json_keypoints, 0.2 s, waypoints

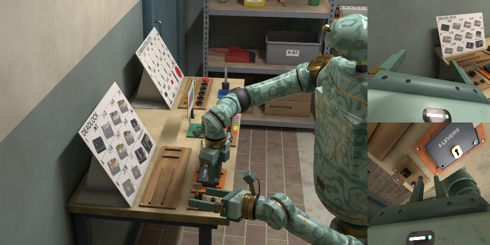R 484 -83 69, 0 -1 -100, -69 -72 1, 26. L 579 177 178, 83 -55 -7, -55 -78 -30, 110. Base. Camera 812 1299 966, -15 -89 -44, -99 17 -1
{"right": {"points": [484.0, -81.9, 188.7, 499.6, -66.3, 68.5, 467.6, -99.8, 68.9]}, "left": {"points": [479.3, 243.9, 186.9, 543.1, 126.5, 159.1, 614.4, 228.2, 197.5]}, "base": [0.0, 0.0, 0.000]}

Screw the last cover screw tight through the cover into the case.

{"right": {"points": [489.8, -61.5, 188.2, 500.5, -41.1, 68.2, 480.7, -82.9, 68.3]}, "left": {"points": [479.2, 244.1, 187.0, 543.0, 126.6, 159.4, 614.4, 228.2, 197.8]}, "base": [0.0, -0.2, 0.000]}
